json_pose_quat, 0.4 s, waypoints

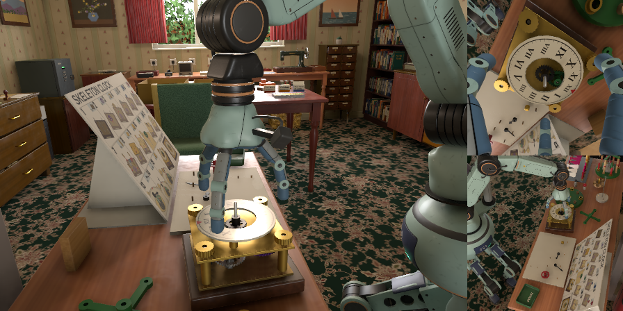R 354 382 128, 0 0 -100, 85 53 0, 139, tips 0 -78 146, 67 39 147, -67 39 147. Base. Camera 200 816 360, 32 -89 -33, -94 -33 -2
{"arm": {"position": [0.354, 0.382, 0.128], "rotation": [0.001, -0.486, -0.874, -0.002], "gripper": 0.139, "thumb": [0.000, -0.078, 0.146], "index": [0.067, 0.039, 0.147], "middle": [-0.067, 0.039, 0.147]}, "base": [0.000, 0.000, 0.000]}

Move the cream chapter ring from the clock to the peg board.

{"arm": {"position": [0.353, 0.382, 0.099], "rotation": [0.001, -0.487, -0.874, -0.002], "gripper": 0.140}}
